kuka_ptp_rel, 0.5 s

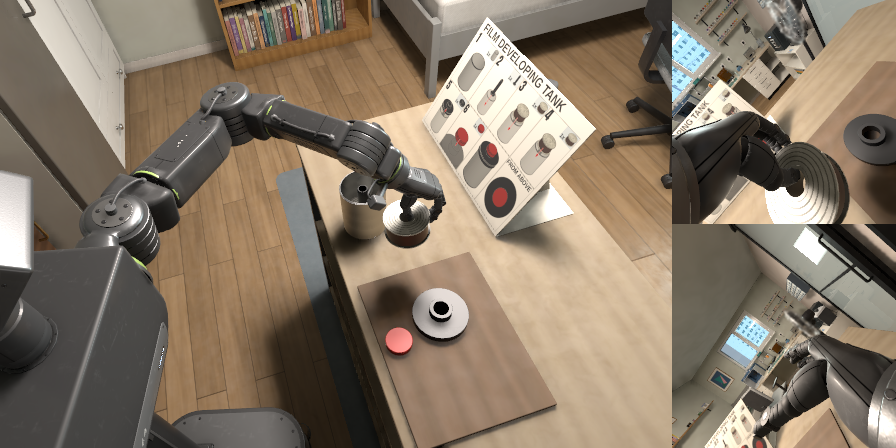R joints 17 26 -5 119 61 -37 75, 550 -130 286, 27 95 14, 96 -27 -1, 81, tips 13 -10 103, 18 89 104, 3 90 105, -11 90 102, -24 88 86. L joints 80 70 -75 109 63 -70 47, 548 325 182, 1 -1 -100, -100 -8 -1, 20, tips 12 -20 104, 21 -53 106, 5 -54 105, -9 -35 47, -18 -35 43. Torso joints 699. Base. Camera 446 -227 887, -7 61 -79, 100 -2 -10

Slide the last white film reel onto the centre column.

R: PTP_REL {A1 0.06, A2 -0.01, A3 -0.04, A4 -0.11, A5 0.04, A6 0.02, A7 -0.05}
L: PTP_REL {A1 -1.82, A2 16.03, A3 2.54, A4 2.07, A5 5.24, A6 2.99, A7 -5.07}
L: GRIP(5.7)
